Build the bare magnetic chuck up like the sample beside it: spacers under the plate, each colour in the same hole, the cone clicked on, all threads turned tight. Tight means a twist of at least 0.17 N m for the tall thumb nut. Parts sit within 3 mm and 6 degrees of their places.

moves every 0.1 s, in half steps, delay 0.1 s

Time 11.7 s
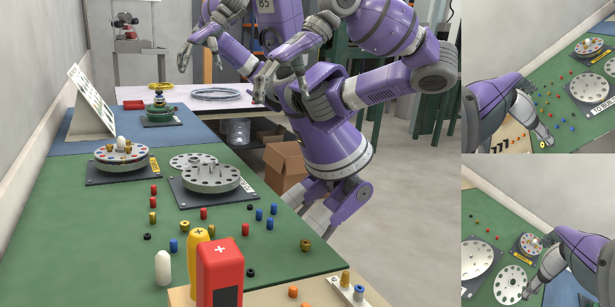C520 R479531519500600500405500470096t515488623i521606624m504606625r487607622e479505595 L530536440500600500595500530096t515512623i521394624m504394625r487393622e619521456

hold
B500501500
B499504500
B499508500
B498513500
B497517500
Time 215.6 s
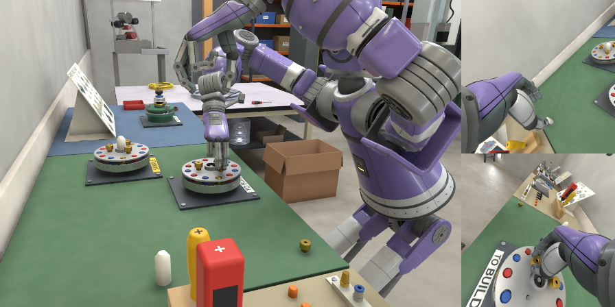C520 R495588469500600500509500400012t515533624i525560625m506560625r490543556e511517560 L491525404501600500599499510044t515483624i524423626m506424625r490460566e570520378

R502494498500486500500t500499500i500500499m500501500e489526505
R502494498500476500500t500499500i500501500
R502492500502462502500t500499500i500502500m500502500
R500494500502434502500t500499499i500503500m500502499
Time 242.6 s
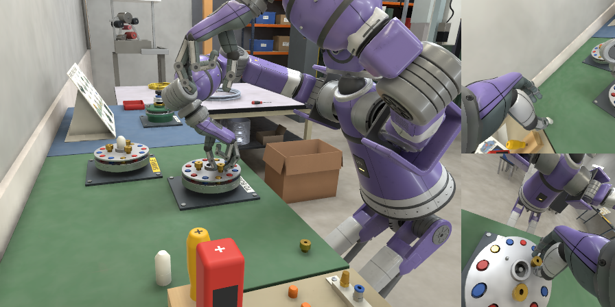C520 R496589469500600500600500503016t508530623i525561625m506562625r490543556e501528530 L492525404500600500599500510044t515483624i524424626m506424625r490460566e570520378

R500500498500398500500t504494501i499506500m501508500r500499505
R500500498500396502500t505496501i499505500m500506501r500499505
R500500500500392502500m500502501r500499506
R500500500502398500500t503500500r500499505e514484467
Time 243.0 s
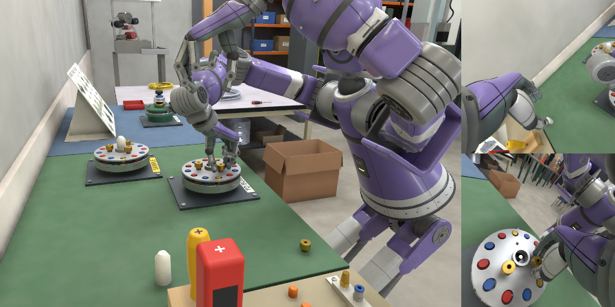C520 R496590469500600499578500563028t512525624i524567625m507569625r490541560e503528517 L492525404501600500599499510044t515483624i524424626m506424625r490460566e570520378

R500498498502436500500m500499500r500499504
R500498498502476500500
Rr500500501
hold
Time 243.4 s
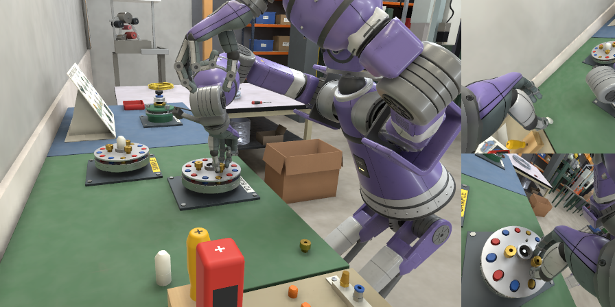C520 R496589469500600500539500592028t515525624i524568625m507568625r490540565e505526512 L492525404500600500599500510044t515483624i524423626m506424625r490460566e570520378

Rt500502500i500497500m500497500
R502500500t500505500i500495500m500495500
R502500500500502500500i500495500m500495500
Rt500504500i500494500m500494500
R500500500500504500500t500504500i500494500m500494500
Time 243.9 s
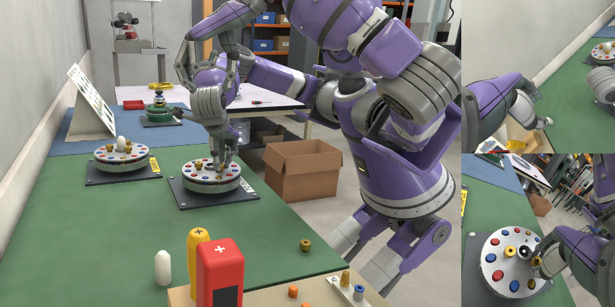C520 R496589469500600500540500592020t515529624i524564626m506564626r490540566e505526512 L492525404500600500599500510044t515483624i524424626m506424625r490460566e570520378

Rt500499500i500496500m500494500
R500502500500504500500t500501499m500499499
R498502500500516500500t501513496i498493497m499495497r500500499
R498502498500530500500t503525491i498488495m499490494r500500497
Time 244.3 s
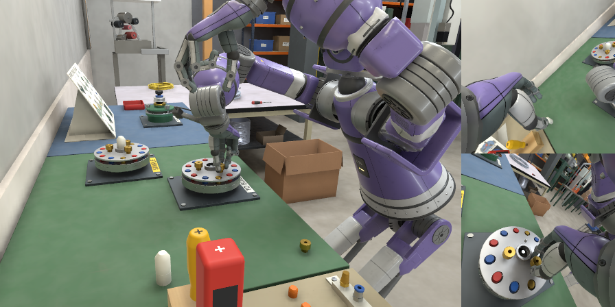C520 R496589469500600500542499591017t515529625i524561626m507560626r490540566e505526513 L492525404500600500599500510044t515483624i524423626m506424625r490460566e570520378

R498500498500534500500t504531488i497484494m499486493
R500500500500536500500i497484494r500500497
R500500500498536500500t506528489m499486493r500500497
R500500500498536500500t508528488
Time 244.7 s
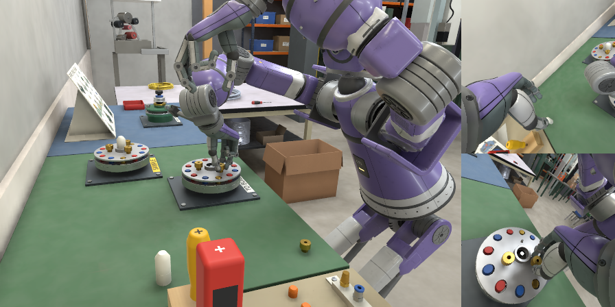C520 R496590469500600501560499580013t512532623i524560625m506559625r490540563e504528514 L492525404500600500599500510044t515483624i524423626m506424625r490460566e570520378

R500500500500536500500t510528488r500500497
R500500500500536500500
R500498502500536500500r500501497
R500498502500536500500
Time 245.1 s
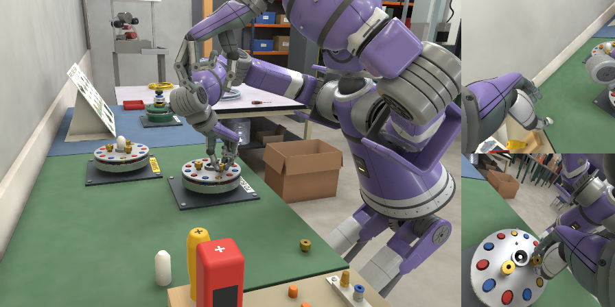C520 R496590469500600500581500559010t510533623i524559625m505558624r490540559e503529517 L492525404500600500599500510044t515483624i524423626m506424625r490460566e570520378

R500498502500536500500t513527489i496484494
R500498502500536500500t515527489r500501499e499492522
R500498502500536500500
R500498502500538500500t517528488i497484493r499501499
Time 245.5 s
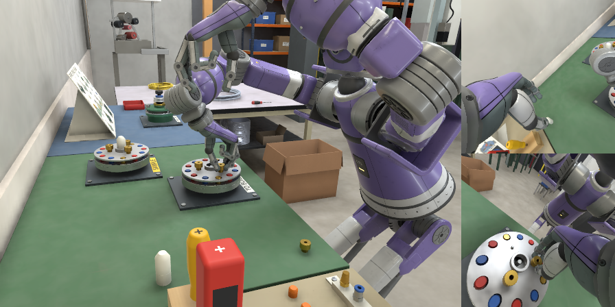C520 R496590469500600500592500539010t507534623i524559625m505558624r490541557e502528521 L492525404500600500599500510044t515483624i524423626m506424625r490460566e570520378

R500498502500536500500
R500498502500536500500t519528488r500501499
R500498504500538502500
R500498504498538502500t521528488
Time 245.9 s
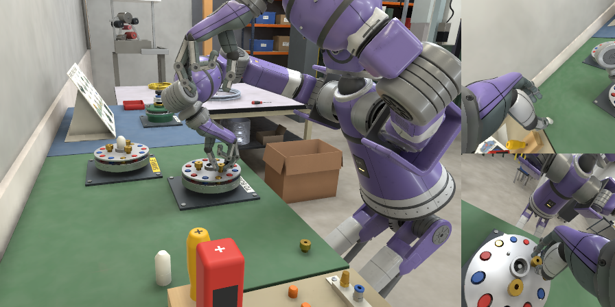C520 R496590469501600501599499511009t506534622i526558625m505558624r489543556e502528526 L492525404500600500599500510044t515483624i524423626m506424625r490460566e570520378

R502500502498536500500
R502500500500534500500
R502500500500524500500
hold
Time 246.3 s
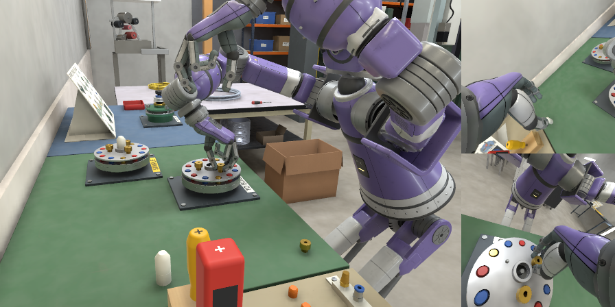C520 R496590469500600500599500488011t511532623i526557625m505560625r490543555e501527533 L492525404500600500599500510044t515483624i524423626m506424625r490460566e570520378

hold
Rt514523492i496489495m500488495
R502500500500504500500t505508498i498496498m500496498
Rt500499500i500501500m500501500
